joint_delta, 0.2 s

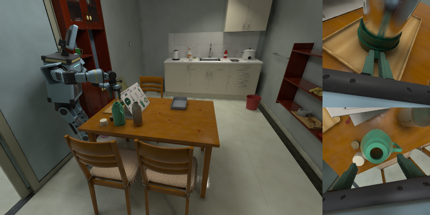R joints 107 57 -101 84 -86 84 -26, 511 -402 1029, 1 1 -100, 80 -60 0, 90. L joints 38 21 -30 56 -83 70 -98, 479 131 774, 4 -88 -47, -100 -5 0, 11. Torso joints 504. Base. Camera 728 -1796 1564, 13 89 -44, 99 -16 -3

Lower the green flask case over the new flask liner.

R488496498495496488499500 L500500500501500500500489 B500500500
